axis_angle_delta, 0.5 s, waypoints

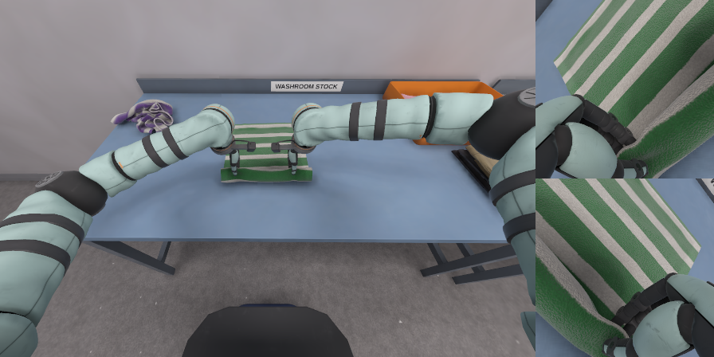R 558 -80 841, -30 -1 -95, 95 3 -30, 8, tips 12 29 105, 18 49 106, 4 50 105. L 555 103 841, -31 -1 -95, -95 -3 31, 9, tips 13 -28 105, 18 -50 105, 3 -50 105. Base. Head 0 40. Camera 192 0 1278, 60 0 -80, 0 -100 0

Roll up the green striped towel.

right position: 1.9 0.1 -0.5; rotation: -0.05 1.00 0.00 11.3; gripper: 0.5; thumb: 0.0 0.2 0.0; index: 0.0 -0.1 0.0; middle: 0.0 -0.1 -0.1
left position: 1.8 0.1 -0.6; rotation: -0.03 1.00 -0.01 11.0; gripper: 0.0; thumb: 0.0 -0.3 -0.1; index: 0.0 0.2 0.0; middle: 0.0 0.2 -0.1
base: 0.0 0.0 0.0
